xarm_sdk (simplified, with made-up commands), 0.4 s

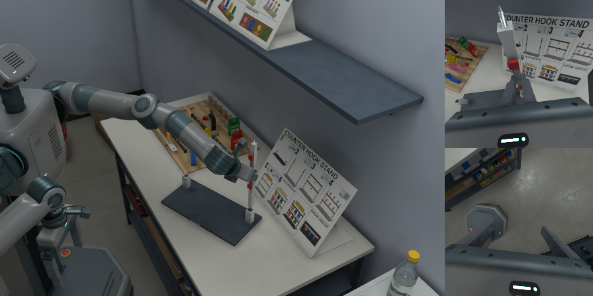R 354 -409 1014, 0 0 -100, 0 -100 0, 128. L 833 40 998, 36 61 -71, 86 -51 0, 15. Base. Camera 876 -1140 1999, -10 80 -60, 99 12 0
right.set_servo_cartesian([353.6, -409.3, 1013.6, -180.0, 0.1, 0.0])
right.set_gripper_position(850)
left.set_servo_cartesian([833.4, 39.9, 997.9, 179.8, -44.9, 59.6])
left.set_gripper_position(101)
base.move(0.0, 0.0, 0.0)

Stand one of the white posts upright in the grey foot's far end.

right.set_servo_cartesian([353.5, -409.3, 1013.6, -180.0, 0.1, 0.0])
left.set_servo_cartesian([829.6, 31.5, 993.5, 179.8, -46.0, 60.1])
left.set_gripper_position(0)
